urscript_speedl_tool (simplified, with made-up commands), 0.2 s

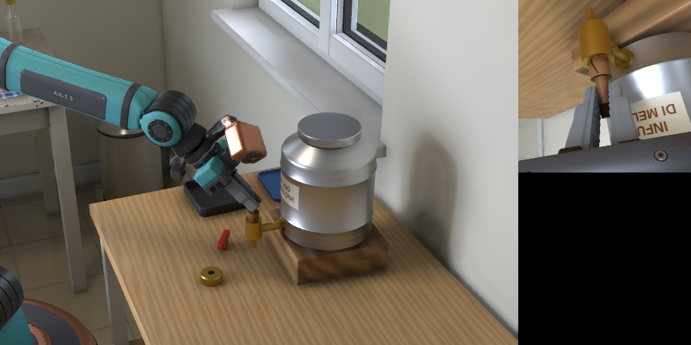R -17 848 1397, 68 72 -13, 19 -1 98, 10. Camera 1843, 0 49 87, 100 1 0

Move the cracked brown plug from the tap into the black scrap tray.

speedl(in_tool([-0.010, -0.003, -0.009, -0.69, -0.02, -0.71]), a=5)
rq_move(255)
